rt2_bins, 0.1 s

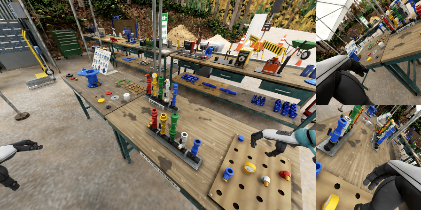R 355 -509 149, 0 1 -100, 91 42 1, 42, tips 15 18 124, 24 75 126, 6 75 125. L 373 389 229, 26 -2 -97, -96 10 -26, 96, tips 15 12 123, 21 -106 124, 4 -106 125. Base. Head -8 38. Camera 134 -12 620, 78 -11 -61, -14 -99 0

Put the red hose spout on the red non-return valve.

0 120 113 121 128 128 128 142 128 128 128 128 128 128 128 128 128 128 128 128 128 128 128 0 128 128 128 128 128 128 128 128 128 128 128 128 128 128
